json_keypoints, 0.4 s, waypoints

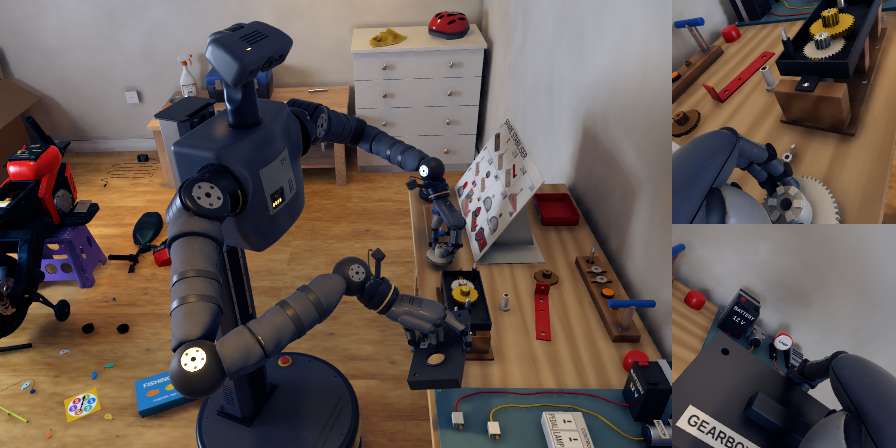R 561 -190 190, 34 3 -94, 93 14 34, 88, tips 15 -2 124, 24 101 125, 6 100 126, -10 43 56, -22 41 51. L 433 295 49, -12 -27 -96, -92 39 0, 23, tips 15 -28 124, 24 -66 125, 6 -67 125, -10 -40 61, -21 -40 54. Base. Camera 744 -943 990, -38 74 -56, 90 42 -6
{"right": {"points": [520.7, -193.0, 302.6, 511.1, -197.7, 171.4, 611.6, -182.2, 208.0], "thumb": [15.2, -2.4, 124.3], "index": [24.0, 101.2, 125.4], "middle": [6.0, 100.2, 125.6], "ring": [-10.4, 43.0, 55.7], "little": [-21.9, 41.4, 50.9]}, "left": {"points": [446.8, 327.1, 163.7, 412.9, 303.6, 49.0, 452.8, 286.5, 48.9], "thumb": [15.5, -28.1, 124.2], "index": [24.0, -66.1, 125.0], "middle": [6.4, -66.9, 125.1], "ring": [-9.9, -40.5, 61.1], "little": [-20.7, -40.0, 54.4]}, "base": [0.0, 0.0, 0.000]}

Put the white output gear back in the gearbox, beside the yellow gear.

{"right": {"points": [520.5, -193.2, 303.0, 517.8, -196.9, 174.4, 604.4, -183.5, 205.8], "thumb": [17.5, 49.6, 117.3], "index": [22.2, 75.0, 128.4], "middle": [5.4, 73.3, 123.3], "ring": [-10.6, 43.3, 55.5], "little": [-21.4, 41.3, 50.8]}, "left": {"points": [458.3, 302.8, 251.7, 432.5, 275.2, 136.9, 459.6, 265.1, 136.8], "thumb": [17.2, -45.7, 119.1], "index": [22.8, -59.2, 123.4], "middle": [6.1, -58.8, 122.5], "ring": [-9.9, -41.0, 58.4], "little": [-20.9, -39.9, 52.8]}}
